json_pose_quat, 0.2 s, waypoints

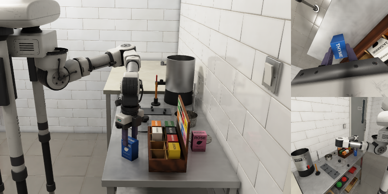R 562 -154 73, 0 0 -100, 67 75 0, 39. Base. Camera 590 -1136 607, 3 94 -34, 100 -2 2
{"arm": {"position": [0.562, -0.154, 0.073], "rotation": [0.002, -0.357, -0.934, -0.001], "gripper": 0.039}, "base": [0.000, 0.000, 0.000]}

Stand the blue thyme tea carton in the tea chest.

{"arm": {"position": [0.562, -0.154, 0.083], "rotation": [0.001, -0.357, -0.934, -0.001], "gripper": 0.037}, "base": [0.000, -0.001, 0.000]}
